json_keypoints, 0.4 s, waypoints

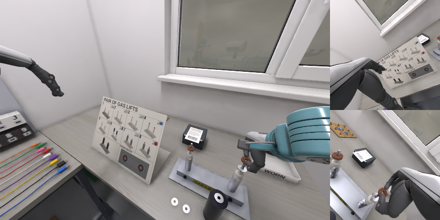R 487 -184 197, 0 0 -100, 98 -20 0, 10, tips 18 28 107, 18 63 108, 6 43 67. L 380 364 398, 0 0 -100, -100 0 0, 96, tips 15 12 123, 21 -106 124, 4 -106 125. Base. Head 12 29. Camera 219 19 500, 86 18 -48, 21 -98 0
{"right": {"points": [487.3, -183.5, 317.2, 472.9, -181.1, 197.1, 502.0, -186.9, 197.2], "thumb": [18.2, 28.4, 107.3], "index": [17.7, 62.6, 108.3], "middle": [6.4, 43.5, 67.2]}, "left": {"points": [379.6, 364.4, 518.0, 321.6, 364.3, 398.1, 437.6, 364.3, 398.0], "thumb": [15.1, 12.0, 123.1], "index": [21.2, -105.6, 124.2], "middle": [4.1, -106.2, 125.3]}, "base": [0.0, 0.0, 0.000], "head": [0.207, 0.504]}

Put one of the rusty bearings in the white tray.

{"right": {"points": [506.0, -207.3, 330.7, 496.6, -204.4, 210.7, 515.4, -211.0, 210.7], "thumb": [18.5, 37.2, 102.8], "index": [19.6, 52.7, 103.5], "middle": [6.4, 43.5, 63.7]}, "left": {"points": [379.6, 364.4, 518.0, 321.6, 364.3, 398.0, 437.6, 364.2, 398.0]}, "base": [-0.1, 0.0, 0.000]}
